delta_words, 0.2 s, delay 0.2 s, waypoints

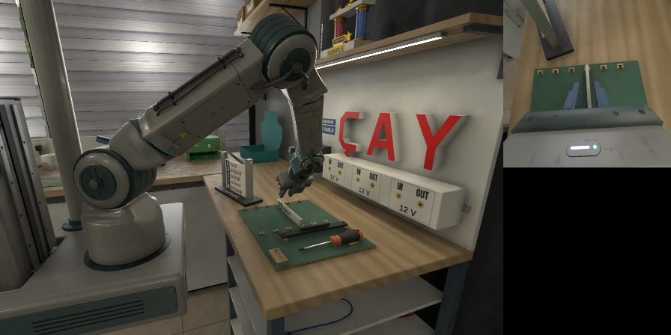R 120 319 832, -21 76 61, 95 1 32, 26. Base. Camera 1285, 0 25 97, 100 2 0

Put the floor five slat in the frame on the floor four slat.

R right 1 down 8 near 1 tipaway 0 B500500500
